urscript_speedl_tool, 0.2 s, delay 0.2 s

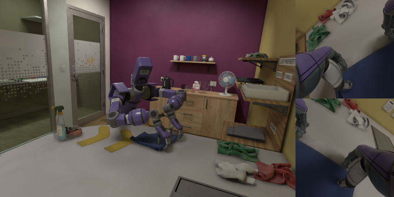R 129 580 1131, -11 99 9, 79 14 -59, 41, tips 15 19 125, 21 75 126, 4 75 125, -13 76 122. L 230 580 1271, -12 99 8, -82 -14 55, 42, tips 15 -19 124, 21 -75 125, 4 -76 125, -12 -75 122. Base. Camera 617, 1 22 97, 100 -4 0

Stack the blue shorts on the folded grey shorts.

speedl(in_tool([0.002, 0.005, 0.033, 0.00, 0.00, 0.00]), a=5) # right
rq_move(146) # right
set_thumb([0.000, 0.000, 0.000]) # right
set_index([0.000, 0.000, 0.000]) # right
set_middle([0.000, 0.000, 0.000]) # right
set_ring([0.000, 0.000, 0.000]) # right
speedl(in_tool([0.000, -0.005, 0.031, 0.00, 0.00, 0.00]), a=5) # left
rq_move(143) # left
set_thumb([0.000, 0.000, 0.000]) # left
set_index([0.000, 0.000, 0.000]) # left
set_middle([0.000, 0.000, 0.000]) # left
set_ring([0.000, 0.000, 0.000]) # left
set_base([0.000, 0.000, 0.00])
